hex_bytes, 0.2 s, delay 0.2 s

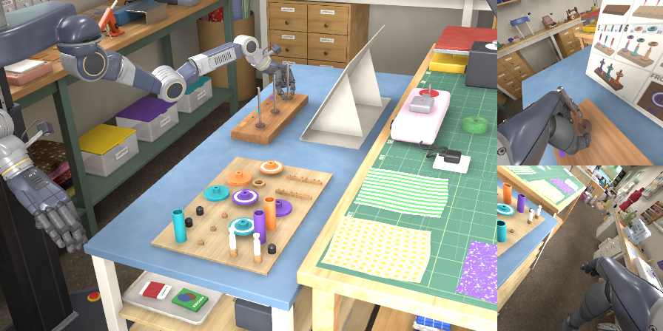R -401 636 919, 0 100 0, 85 0 -53, 96, tips 15 -12 123, 21 106 124, 4 106 125, -13 107 122, -28 104 102. L 100 757 1887, 26 94 -22, -65 0 -76, 20, tips 15 -22 124, 16 -71 125, 6 -43 72, -10 -40 64, -21 -40 58. Base. Camera 808, -2 48 88, 100 5 0

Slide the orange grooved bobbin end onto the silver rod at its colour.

8008008008008008000008008008008008008008008008008008008008008008008099496387F5802831D488067A6800803869801800800800800800800800800800800800800
